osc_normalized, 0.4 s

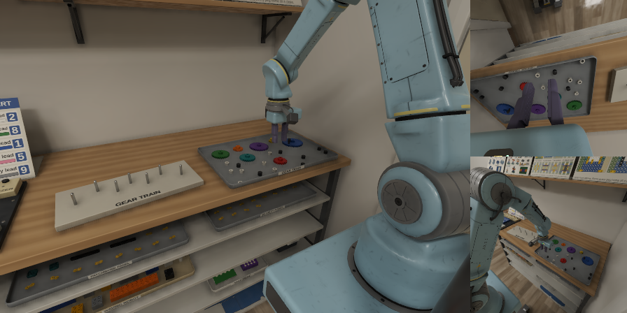R 478 -22 170, -7 0 -100, 0 100 0, 23. Camera -67 413 455, 79 -42 -45, -47 -88 1

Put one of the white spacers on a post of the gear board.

[0.268, 0.554, -0.329, -0.004, 0.020, 0.001, 0.35]
